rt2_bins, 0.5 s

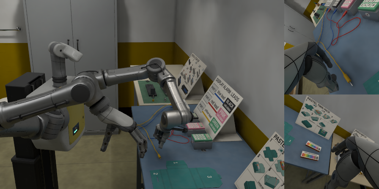R 442 -450 378, 0 0 -100, 100 0 0, 104, tips 9 -10 133, 25 112 135, 6 113 135, -11 113 131. L 512 117 68, -25 -4 -97, 18 -98 0, 10, tips 17 -32 122, 18 -69 124, 7 -47 80, -11 -44 71. Base. Camera 619 -1275 886, -13 92 -36, 99 15 1

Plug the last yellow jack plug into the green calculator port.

0 128 128 128 128 128 128 0 128 128 128 128 128 128 128 128 128 128 128 128 128 127 128 128 127 53 231 128 128 128 128 128 128 128 128 128 128 128 128 128 128 128
